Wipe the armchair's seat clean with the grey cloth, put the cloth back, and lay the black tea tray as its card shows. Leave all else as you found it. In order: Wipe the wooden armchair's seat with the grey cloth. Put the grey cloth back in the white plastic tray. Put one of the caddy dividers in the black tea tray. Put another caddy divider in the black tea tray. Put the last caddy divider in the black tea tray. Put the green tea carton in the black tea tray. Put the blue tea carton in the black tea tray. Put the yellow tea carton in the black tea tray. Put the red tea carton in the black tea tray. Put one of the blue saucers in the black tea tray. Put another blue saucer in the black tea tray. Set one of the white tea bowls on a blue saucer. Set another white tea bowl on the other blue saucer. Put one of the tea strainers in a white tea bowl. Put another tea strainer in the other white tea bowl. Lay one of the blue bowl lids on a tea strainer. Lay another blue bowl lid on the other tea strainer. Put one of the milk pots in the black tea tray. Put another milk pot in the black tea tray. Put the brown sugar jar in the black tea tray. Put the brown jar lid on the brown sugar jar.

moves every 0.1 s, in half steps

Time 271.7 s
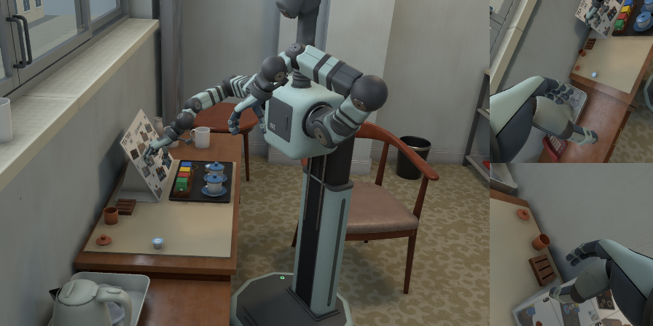C525 R422714698484599494411483457050t512508605i520570605m506570606r492534555e494653765 L510635587516598494591482463070t513502605i517419605m503419605r489419602e581593547

R522454472508474486500e463450490
R523460473508478486500e464454487
R524470475506482487500e468462487
R522474479504486488500e474470488
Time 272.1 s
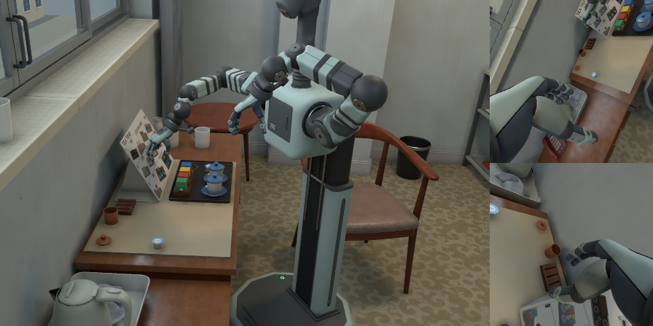C525 R426706692495600497418494443050t512508605i520570605m506570606r492534555e487644763 L510635587516598494591482463070t513502605i517419605m503419605r489419602e581592547

R519482486505490490500e479476489
R514488491504494495500
R507494496
hold
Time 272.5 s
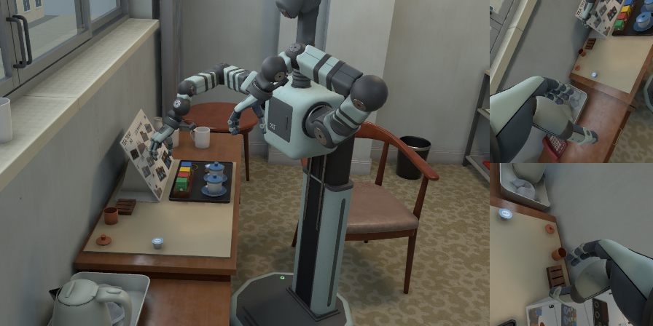C525 R429704690500600500421500438050t512508605i520570605m506570606r492534555e484641762 L510635587516598494591482463070t513502605i517419605m503419605r489419602e581592547

R503498501500500500500
hold
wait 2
R502514480i500501500m500501500
R503530460
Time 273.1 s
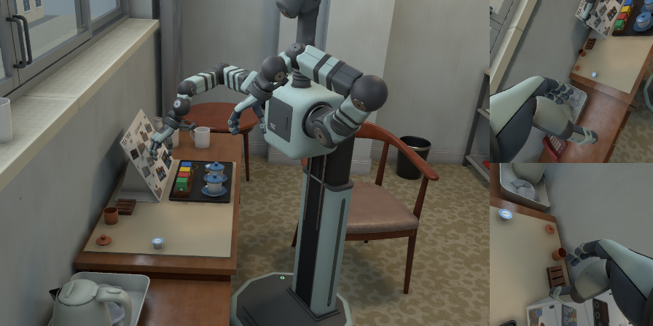C525 R429705688500600500421500438050t512508605i520570605m506570606r492534555e483640761 L510635587516598494591482463070t513502605i517419605m503419605r489419602e581592547

R504548439502498499500e435462453
R504558424
R507566413500496500500
R505564414498494501500
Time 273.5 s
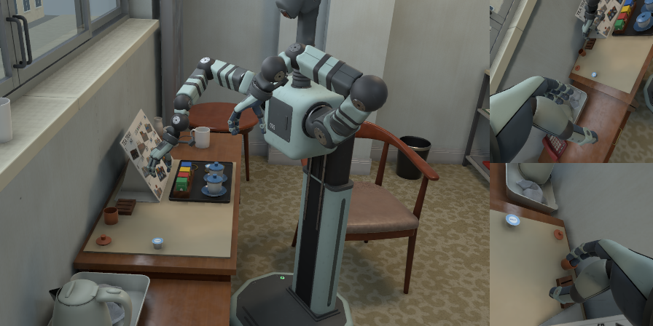C525 R430717673501600501422501437051t512508605i520571605m506571606r492534555e468633747 L509635587516598494591482463070t513502605i517419605m503419605r489419602e581592547

R505566414498494501500
R505566414498494501500
R507566413500492500500
R507566413500492500500e460542400
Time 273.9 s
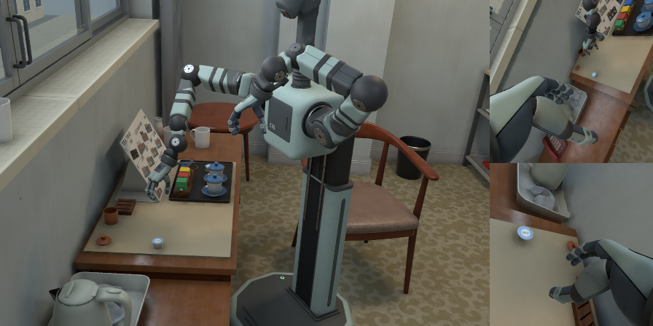C525 R431729657501600500425501434051t512508605i520571605m506571606r492534555e454636726 L510635587516598493591482463070t513502605i517419605m503419605r489419602e581592547

R506566411
R505566414499496503500
R503564415499496503500
R505560421
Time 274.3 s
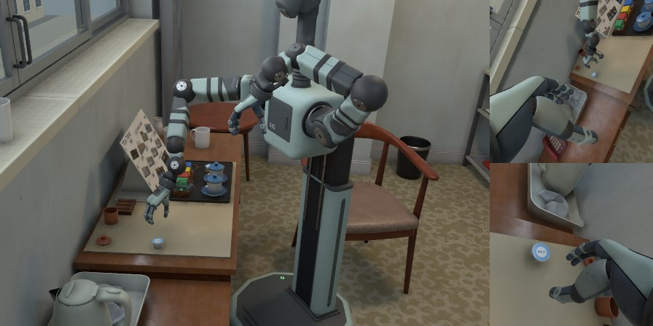C525 R432744639500600500428501431051t512508605i520571605m506571606r492534555e450646705 L510635587516598494591482463070t513502605i517419605m503419605r489419602e581592547

R505548437
R504532455
R502516477
hold
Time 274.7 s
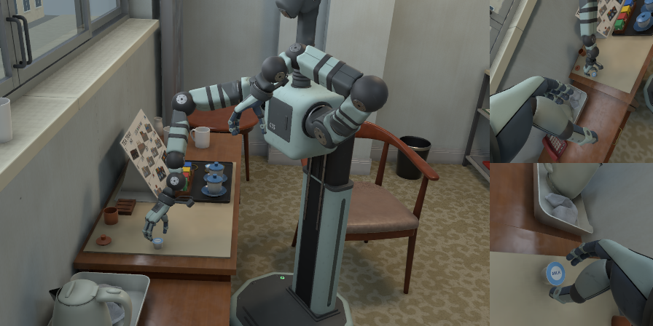C525 R433753626500600500428500431051t512508605i520571605m506571606r492534555e451653693 L510635587516598494591482463070t513502605i517419605m503419605r489419602e581592547

hold
R499498503500498500500
hold
hold
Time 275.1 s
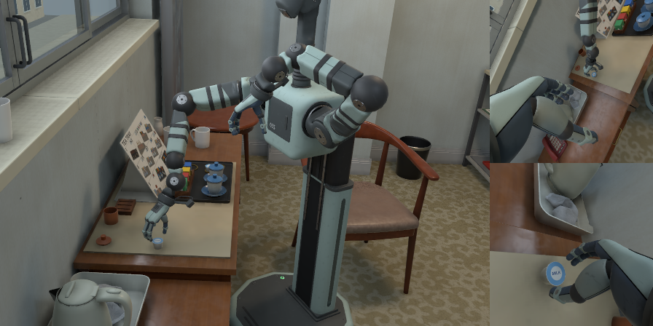C525 R433753626500600500428500430051t512508605i520571605m506571606r492534555e451653693 L510635587516598494591482463070t513502605i517419605m503419605r489419602e581592547

R502514496500502500500
R505528492
R505534492500502500500e509536485
R501530497
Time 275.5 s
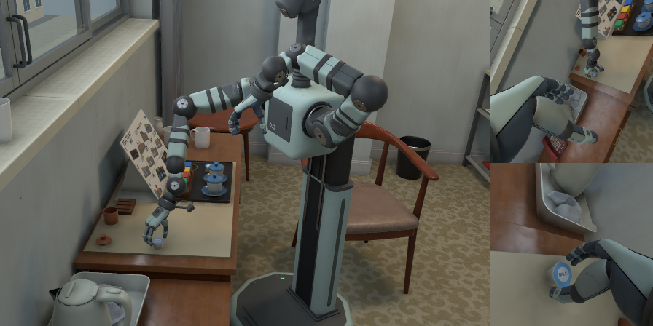C525 R433758625501600500428501431051t512508605i520571605m506571606r492534555e452657691 L510635587516598494591482463070t513502605i517419605m503419605r489419602e581592547

R501518502
hold
hold
Rt500502500i500498500m500498500
Rt500505500i500495500m500494500
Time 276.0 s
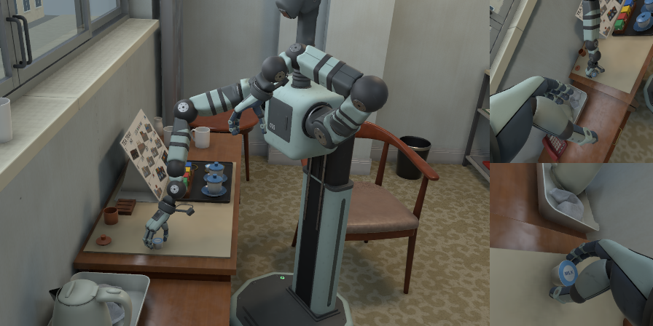C525 R433760625500600500428501431051t512508605i520571605m506571606r492534555e453659690 L510635587516598494591482463070t513502605i517419605m503419605r489419602e581592547

Rt500508500i500491500m500491500
Rt500511500i500489500m500489500
Rt500502500i500499500m500498499
Rt500506499i500498500m500497499r500501498
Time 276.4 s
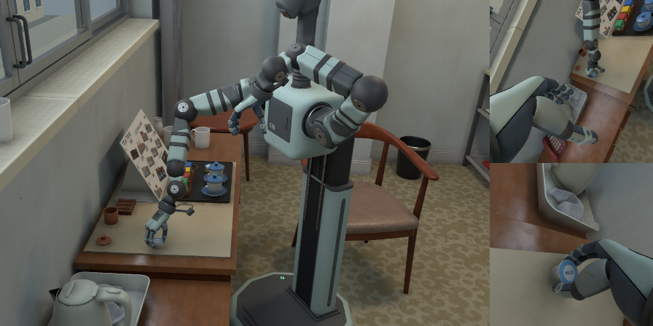C525 R433760625500600500427501431034t513516605i520562605m506562606r492534555e453659690 L510635587516598494591482463070t513502605i517419605m503419605r489419602e581592547

R501496502r500500497
R500480504t500506499i500497499m500496499
R500462512t500504500r500500498
R500452540r500501498
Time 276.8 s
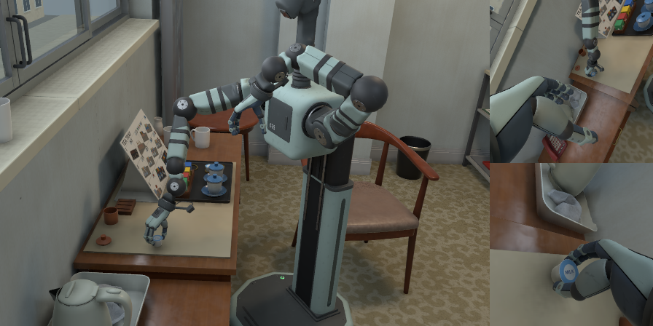C525 R433757626500600500428501431032t513517604i520562605m506562605r492534552e452656692 L510635587516598494591482463070t513502605i517419605m503419605r489419602e581592547

R500452571500502500500i500498500
R504456592500508500500
R509460601499516498500e503464595
R512464606499522498500e514476600
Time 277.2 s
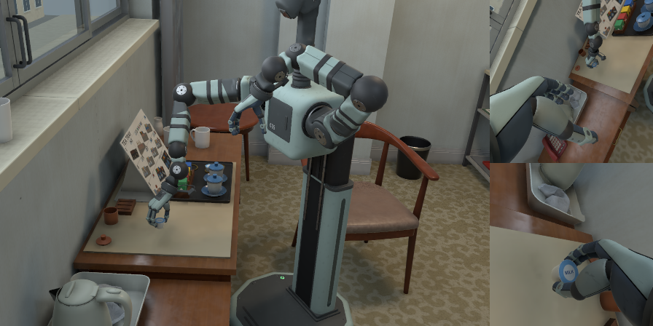C525 R433748643500600500424500435033t512517605i520562605m506562605r492535551e451647709 L510635587516598494591482463070t513502605i517419605m503419605r489419602e581593547

R514468605500524500500t501506499i499497500m500496500r500500499
R516472604500526500500
R517474603500528500500
R521476605500532500500t500506499
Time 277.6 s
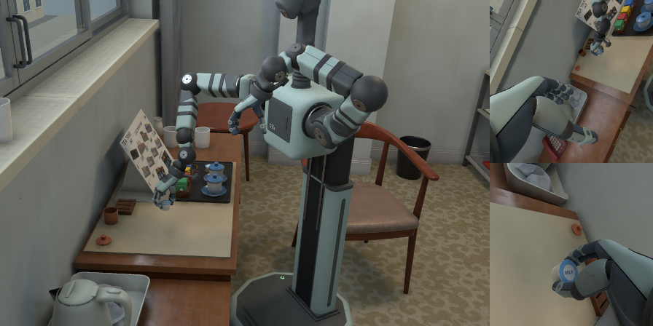C525 R436742665500600499413500451032t513517605i520561605m506561606r492535550e456643729 L510635587516598494591482463070t513502605i517419605m503419605r489419602e581593547

R524478605502532499500
R526480604502532499500
R526482604500534500500
R527486603500536500500
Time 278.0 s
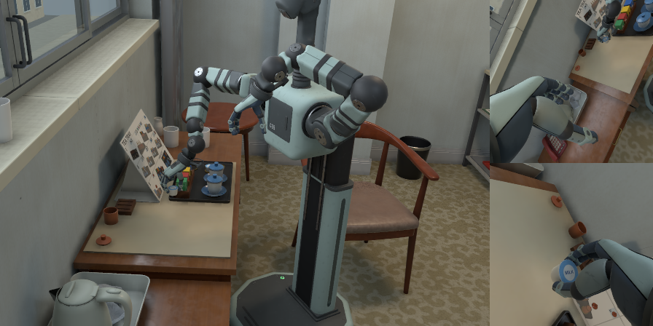C525 R440737687501600500404501473032t513517605i520561605m506561606r492535550e469641749 L510635587516598494591482463070t513502605i517419605m503419605r489419602e581593547

R530488604500536500500
R532490603500536500500
R532492603501538502500e616520568
R535494604503538501500e615516551
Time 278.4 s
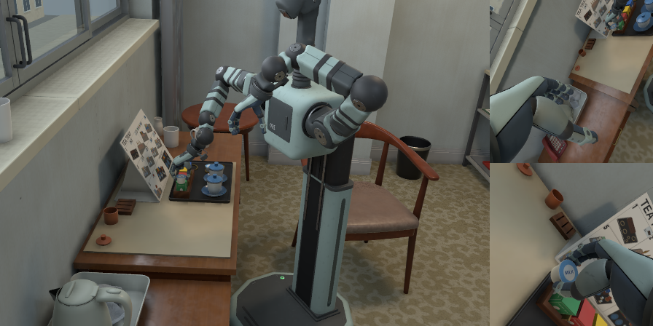C525 R446735708500600499400500499032t513517605i520561605m506561606r492535550e491645765 L510635587516598494591482463070t513502605i517419605m503419605r489419602e581593547

R535496604502538499500e612506543
R535498601500536500500e609502530
R538500601500536500500
R541502602500536500500
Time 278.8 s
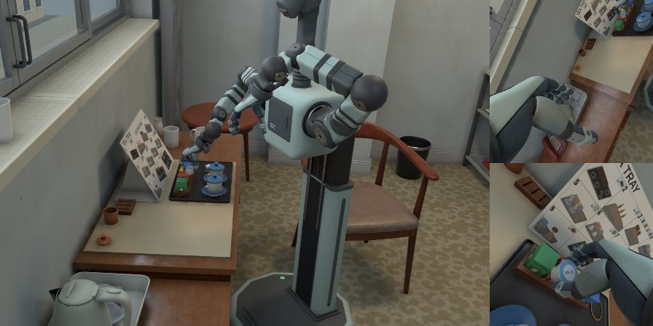C525 R452735728501600500403501522032t513517605i520561605m506561606r492535550e514646772 L510635587516598494591482463070t513502605i517419605m503419605r489419602e581592547

R540504600500534500500
R541506599501534502500
R543508598501534502500
R546512599502532499500
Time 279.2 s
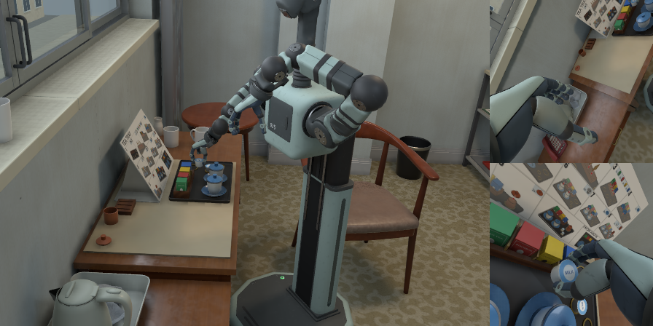C525 R461736752500600500413500549032t513517605i520561605m506561606r492535550e530643773 L510635587516598494591482463070t513502605i517419605m503419605r489419602e581592547

R546514596502528499500e552494493
R548518595500528500500
R549522592500526500500e526490496
R551528593500524500500e504482500
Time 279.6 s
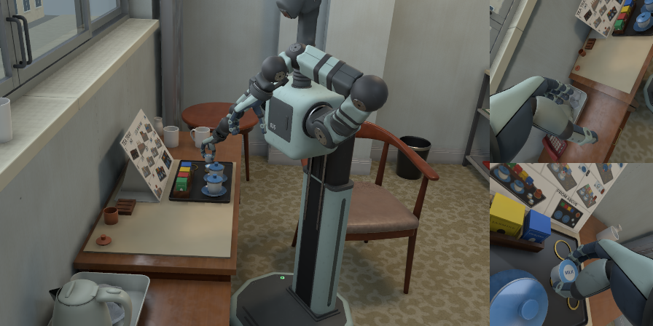C525 R471740772501600500424501565032t513517605i520561605m506561606r492535550e538641771 L510635587516598494591482463070t513502605i517419605m503419605r489419602e581593547

R551532588501520502500
R550540582t499506499i500498500m500496499
R547546570
R535544549502500499500
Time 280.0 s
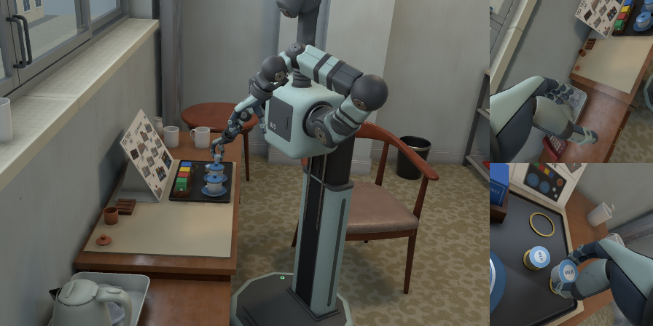C525 R481749790500600500430500572032t512517605i520561606m506561606r492535550e539642771 L510635587516598494591482463070t513502605i517419605m503419605r489419602e581592547

R522538527
R509524511
hold
hold
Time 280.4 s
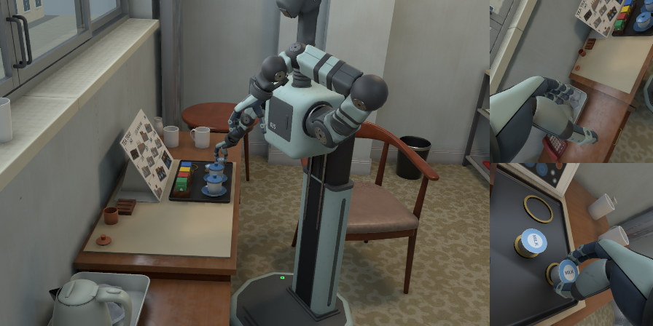C525 R483754793500600500431500572032t512517605i520561606m506561606r492535550e539646771 L510635587516598494591482463070t513502605i517419605m503419605r489419602e581592547

hold
hold
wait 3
R497502507498500501500e502510499
R494508513
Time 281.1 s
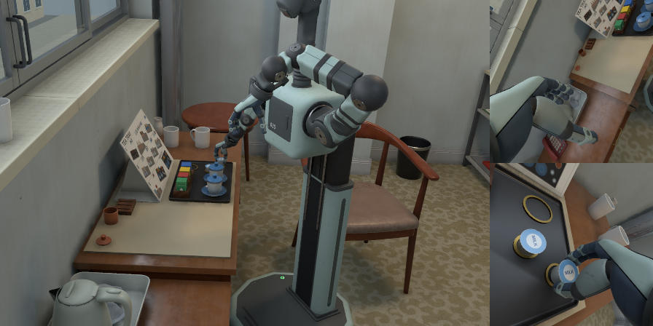C525 R483754794500600500431500572032t512517605i520561606m506561606r492535550e539647771 L510635587516598494591482463070t513502605i517419605m503419605r489419602e581592547

R496518509
R499524503
R499518498501500502500
hold
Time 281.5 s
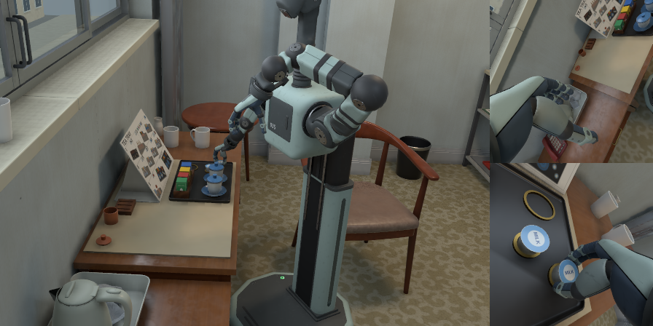C525 R482759795499600500431500572032t512517605i520561606m506561606r492535550e538651771 L510635587516598493591482463070t513502605i517419605m503419605r489419602e581592547

hold
hold
Rt500503499i500499499m500498499
Rt500501500i500499500m500499500
Rt500499500i500501500m500501500
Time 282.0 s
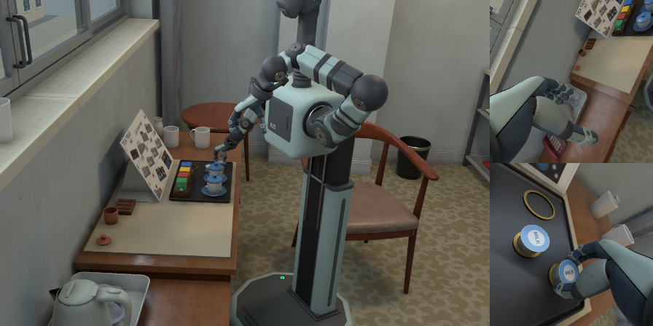C525 R482759795499600500431500572033t512516604i520561605m506561606r492535550e538651770 L510635587516598493591482463070t513502605i517419605m503419605r489419602e581592547

Rm500501500
Rt500499500i500502500m500502500
Rt500499500i500502500
Rt500495500i500505500m500505500
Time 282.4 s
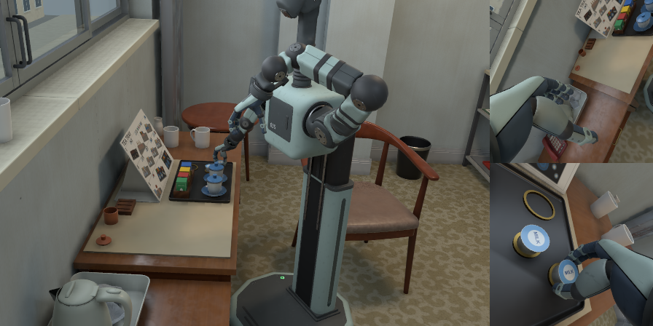C525 R482759795499600500431500572036t512515605i520563606m506563606r492535550e538651770 L510635587516598494591482463070t513502605i517419605m503419605r489419602e581592547

Rt500492500i500508500m500508500r500499503
Rt500494500r500499504
Rt501496500i500504500r500499504
Rm500501500r500500503
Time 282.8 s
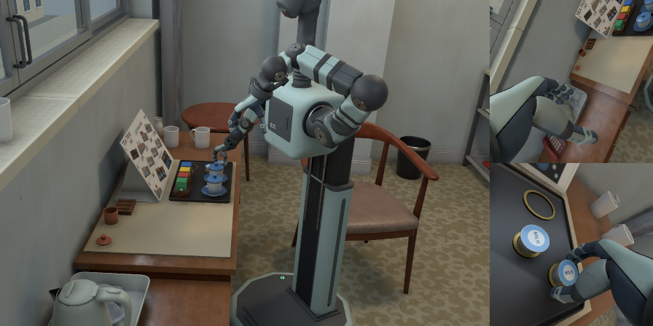C525 R482759795499600500431500572050t512508605i520571606m506571606r492534553e538651770 L510635587516598494591482463070t513502605i517419605m503419605r489419602e581592547

hold
R503492501
R503478501
R502466499
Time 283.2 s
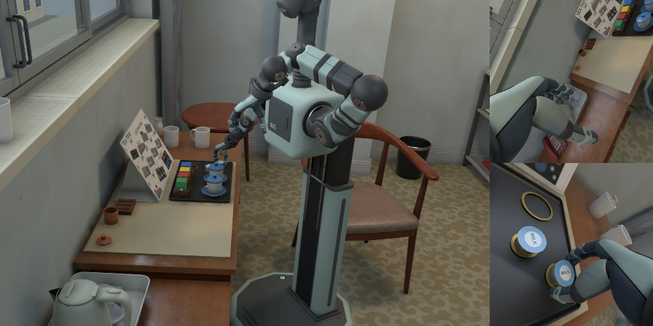C525 R483756795500600500431500572051t513508605i520571606m506571606r492534555e538649771 L510635587516598493591482463070t513502605i517419605m503419605r489419602e581592547

R501464497
R502474499
hold
R500496500
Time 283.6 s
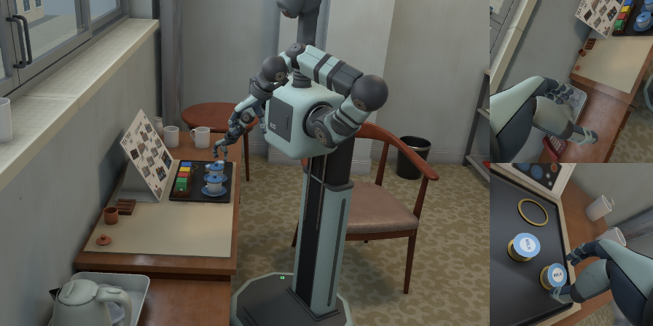C525 R483752795499600500431500572051t513508605i520571606m506571606r492534555e539644771 L510635587516598493591482463070t513502605i517419605m503419605r489419602e581592547

hold
hold
R488488484500498500500e504494500
R474476467500496500500
R461466446500490500500
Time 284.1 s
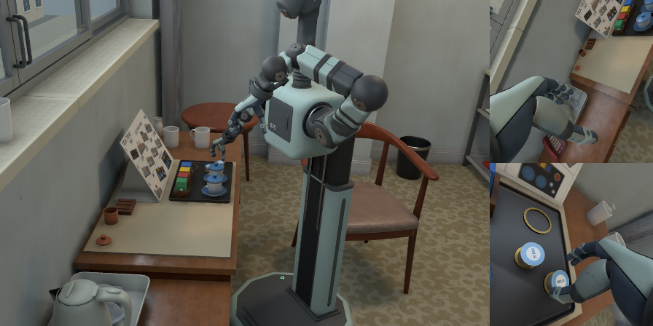C525 R479749791500600500429500571051t513508605i520571606m506571606r492534555e539643771 L510635587516598494591482463070t513502605i517419605m503419605r489419602e581593547

R453462433500486500500
R446460423500482500500e480478506
R448462417500480500500e480484506
R448464414500478500500e477492505
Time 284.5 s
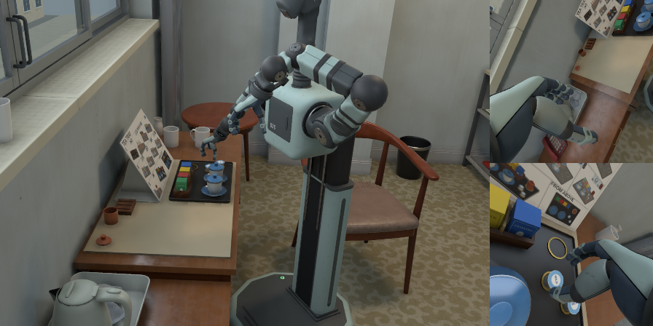C525 R470742777500600500422500562051t513508605i520571606m506571606r492534555e535639772 L510635587516598493591482463070t513502605i517419605m503419605r489419602e581592547

R449468412500476500500
R451470411500476500500
R452472409500476500500
R451476408500476500500
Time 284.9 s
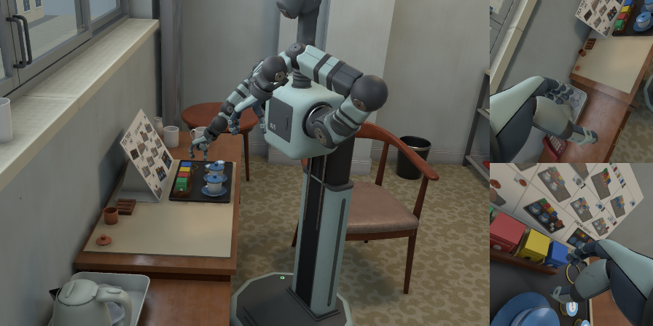C525 R458735755500600500411500546051t513508605i520571606m506571606r492534555e527638773 L510635587516598494591482463070t513502605i517419605m503419605r489419602e581593547

R452480409500474500500
R454482408500476500500
R455482406500476500500
R455484406498476501500
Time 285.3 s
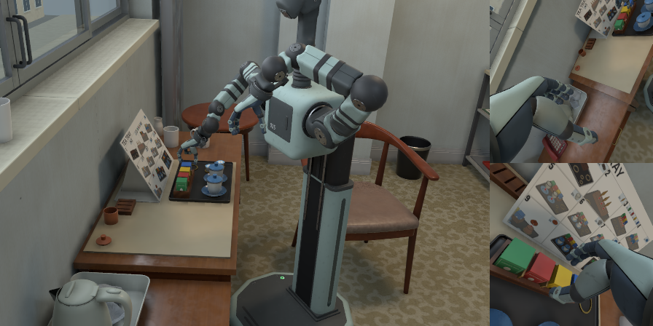C525 R448731736500600500404500529051t513508605i520571606m506571606r492534555e513640772 L510635587516598493591482463070t513502605i517419605m503419605r489419602e581593547

R457488406500478500500
R456492405500480500500
R456494405500482500500
R458496408500486500500
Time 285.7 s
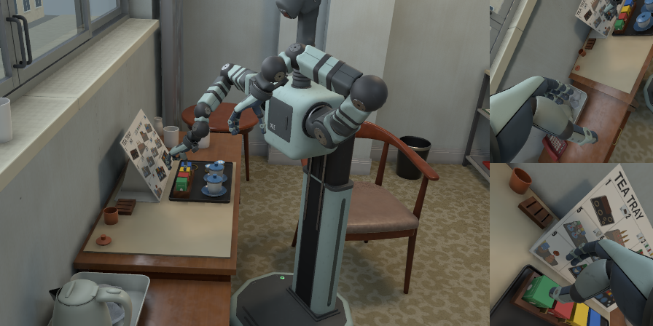C525 R439730716500600500401500515051t513508605i520571606m506571606r492534555e493642766 L509635587516598494591482463070t513502605i517419605m503419605r489419602e581593547

R463498415500490500500
R471500431500494500500
R479502452
R490500473
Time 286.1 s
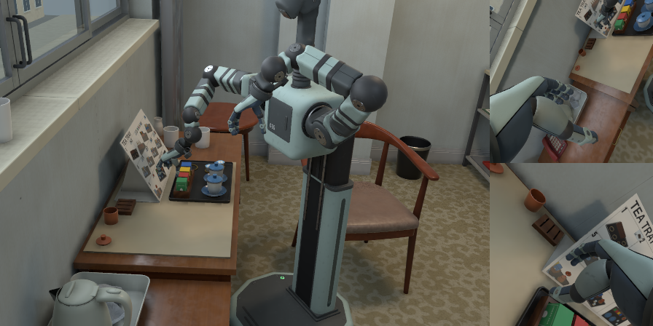C525 R433731702500600500401500512051t513508605i520571606m506571606r492534555e475642755 L509635587516598494591482463070t513502605i517419605m503419605r489419602e581593547

hold
hold
hold
hold
hold
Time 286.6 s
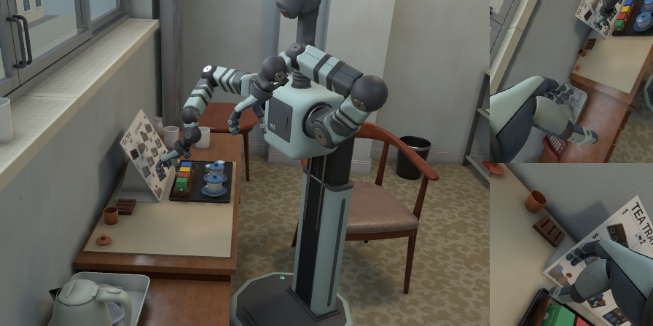C525 R433731702500600500401500512051t513508605i520571606m506571606r492534555e474642754 L510635587516598494591482463070t513502605i517419605m503419605r489419602e581593547

R501504502 L502504499
R501516502e500516500 L503516501e497516499
R503532501e500534500 L503532501e498534501
R502546499e499546498 L502546499e500546500
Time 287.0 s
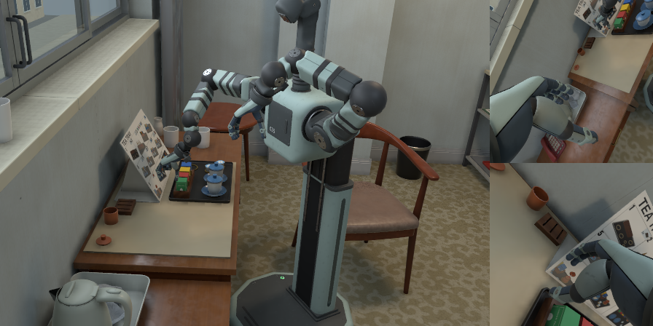C525 R433736702500600500401500512051t513508605i520571606m506571606r492534555e474645754 L510640587516598494591482463070t513502605i517419605m503419605r489419602e581596547

R502554499e496548498 L502554499e498548497
R502550499e498544497 L503550501e498546497
R503542501e499540498 L504542500e499544498
R501536502e500540500 L504538500e500542500
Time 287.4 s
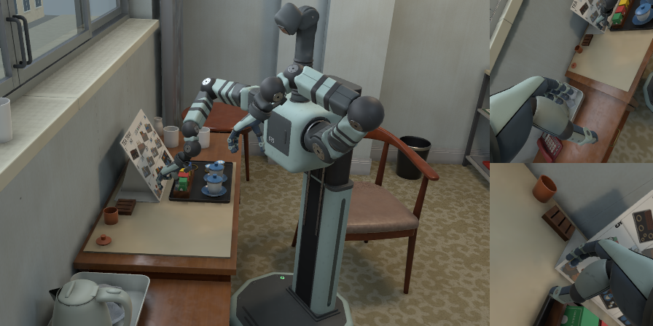C525 R433746702500600500401500512051t513508605i520571606m506571606r492534555e473655753 L510650587516598494591482463070t513502605i517419605m503419605r489419602e581606546

R501536502e501540502 L503536501e499540503
R503528501e504540502 L503528501e499536506
L502514499
hold
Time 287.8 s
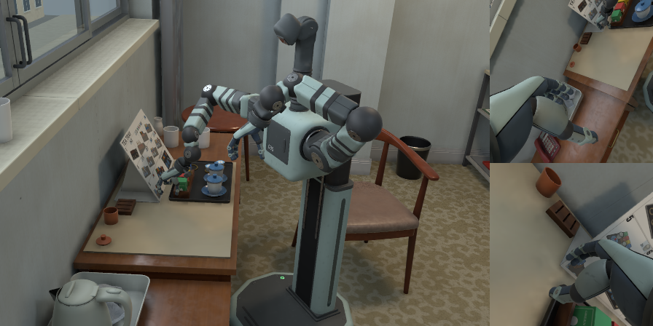C525 R433751702500600500401500512051t513508605i520571606m506571606r492534555e474662754 L509655587516598494591482463070t513502605i517419605m503419605r489419602e581613547

R502498499
hold
hold
R484498489t500498500i500502500m500502500
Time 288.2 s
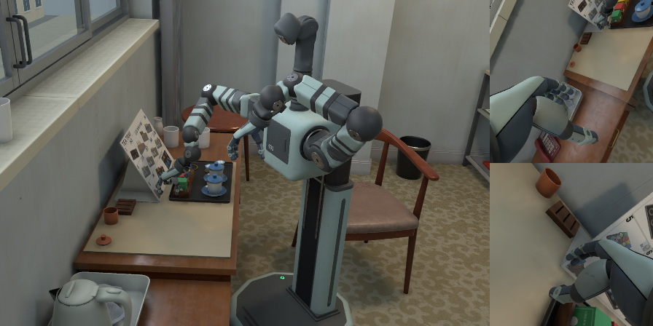C525 R433751702500600500401500512051t513508605i520571606m506571606r492534555e474662754 L510655587516598494591482463070t513502605i517419605m503419605r489419602e581612547

R463496476500498500500t500495500i500506500m500505500 L503500501
R439494460500494500500t500492500i500509500m500509500
R425492453501488502500t500493500
R418492448501482502500
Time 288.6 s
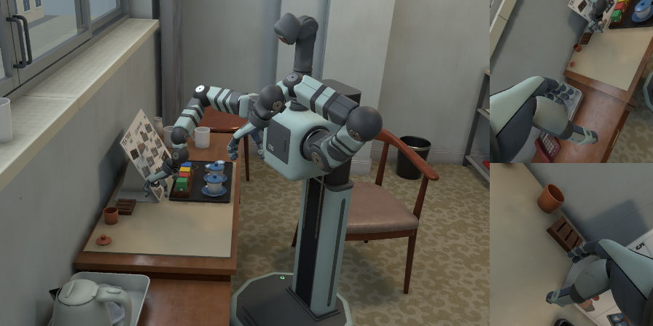C525 R419750693500600500400500506066t513500605i520579606m506579606r492534555e466661746 L509655587516598494591482463070t513502605i517419605m503419605r489419602e581612547

R415492447500480500500
R415490447498478501500
R414490446498476501500
R415492447501476502500e468508442
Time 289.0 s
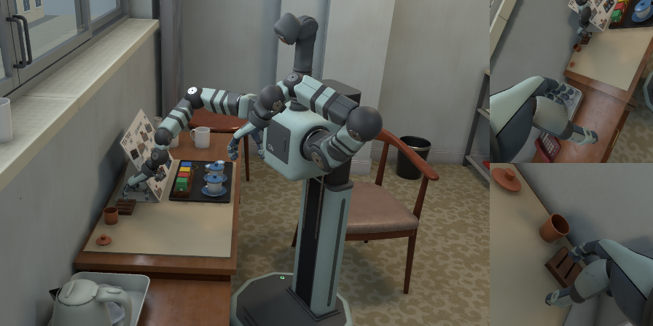C525 R401748682500600500401500489068t513499605i520580606m506580606r492534555e459660735 L510655587516598494591482463070t513502605i517419605m503419605r489419602e581612547

R414492446501478502500e469512432
R418496448500482500500
R424494451498486501500
R440496462499492503500
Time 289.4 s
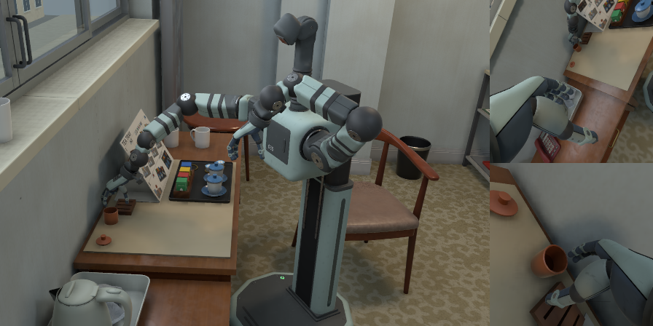C525 R385748671500600500403500477068t513499605i520580606m506580606r492534555e453662720 L510655587516598494591482463070t513502605i517419605m503419605r489419602e581613547

R458496475501496502500
R480498487
hold
hold
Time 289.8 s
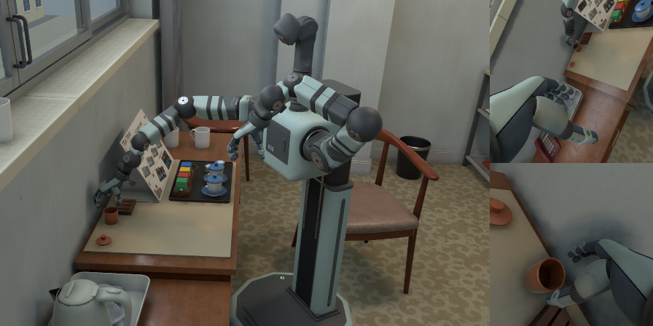C525 R381748668500600500403500476068t513499605i520580606m506580606r492534555e451663713 L510655587516598494591482463070t513502605i517419605m503419605r489419602e581613547

R502498503
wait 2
R501498502
hold
R502498503
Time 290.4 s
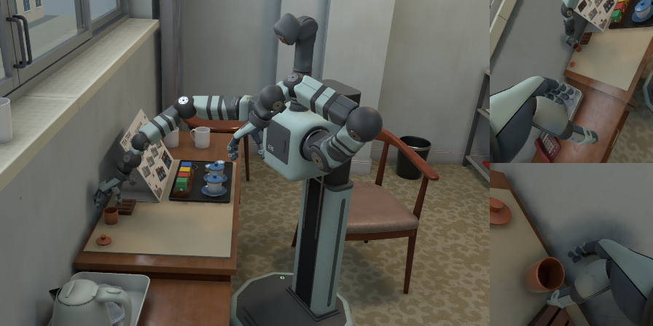C525 R381748668500600500403500476068t513499605i520580606m506580606r492534555e451663713 L510655587516598494591482463070t513502605i517419605m503419605r489419602e581613547

hold
R501498502
hold
R504504495
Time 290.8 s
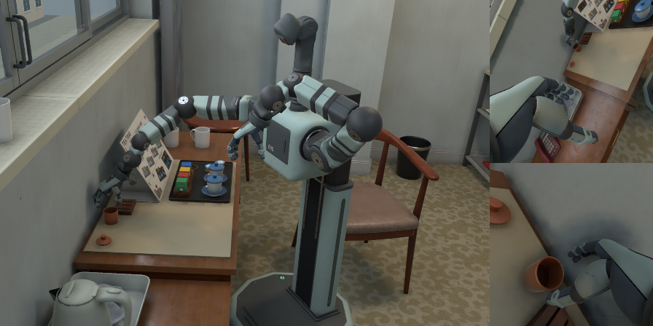C525 R380748669500600500403500476068t513499605i520580606m506580606r492534555e451663713 L510655587516598494591482463070t513502605i517419605m503419605r489419602e581613547

R509510485498498501500
R510520482
R507528489
R504532495
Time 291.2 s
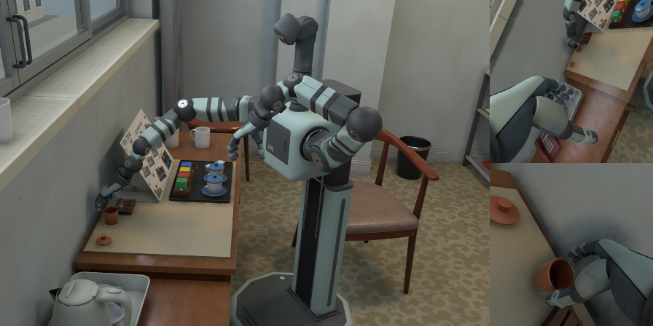C525 R382753666500600500403500475068t513499605i520580606m506580606r492534555e451665711 L510655587516598494591482463070t513502605i517419605m503419605r489419602e581613547

R502530499
R503520501
R503508501
hold
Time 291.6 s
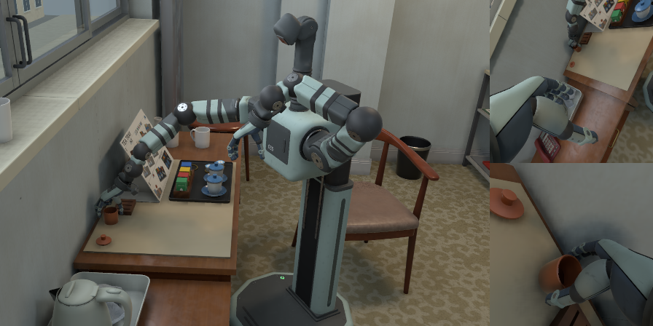C525 R382757666500600500403500475068t513499605i520580606m506580606r492534555e451668710 L510655587516598494591482463070t513502605i517419605m503419605r489419602e581613547

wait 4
R502498499
hold
hold
hold
Rt500503500i500498500m499497500
Rt500506500i500494500m499494500
Rt500509500i500491500m500491500
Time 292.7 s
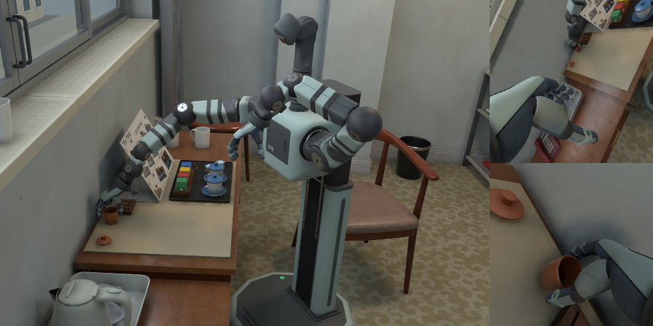C525 R382757666500600500403500475064t513501605i520578606m505577606r492534555e451668710 L510655587516598494591482463070t513502605i517419605m503419605r489419602e581613547

Rt500511500i500490500m500489500
Rt500502500i500501500m500499500
Rt500504500i500501500m500499499r500500499
Rt500508500i500499500m500498499r500500497
